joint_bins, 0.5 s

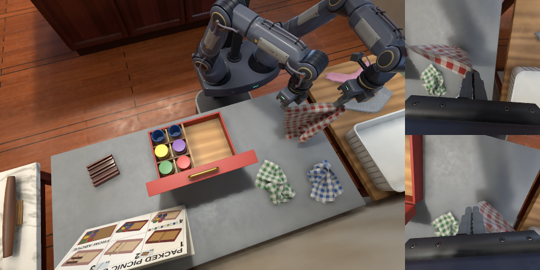R joints -47 34 -19 70 -6 88 13, 461 -7 1034, 0 1 -100, -30 95 1, 2. L joints -15 32 0 54 -13 99 9, 530 163 1073, -2 -10 -99, 8 99 -11, 2. Torso joints 409. Base. Camera 759 -421 1730, -37 10 -93, 29 96 -2

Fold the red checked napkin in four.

150 135 135 86 123 159 67 0 119 139 137 102 112 148 75 1 128 128 128 128
